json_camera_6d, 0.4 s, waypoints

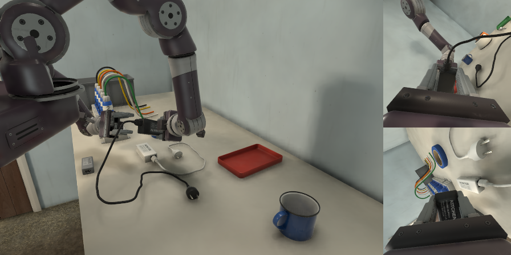R -106 5 868, -47 9 88, -4 99 -13, 50. L -211 -14 815, 82 -4 -58, -5 99 -13, 46. Camera 465, -1 -92 -38
{"right": {"position": [-0.106, 0.005, 0.868], "rotation": [0.880, 0.097, 0.465, -0.043, 0.991, -0.127], "gripper": 0.050}, "left": {"position": [-0.211, -0.014, 0.815], "rotation": [-0.576, -0.133, -0.807, -0.046, 0.990, -0.130], "gripper": 0.046}}

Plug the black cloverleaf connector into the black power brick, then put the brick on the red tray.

{"right": {"position": [-0.070, -0.011, 0.844], "rotation": [0.966, 0.086, 0.245, -0.049, 0.987, -0.154], "gripper": 0.039}, "left": {"position": [-0.248, -0.013, 0.841], "rotation": [-0.577, -0.133, -0.806, -0.047, 0.990, -0.130], "gripper": 0.046}}
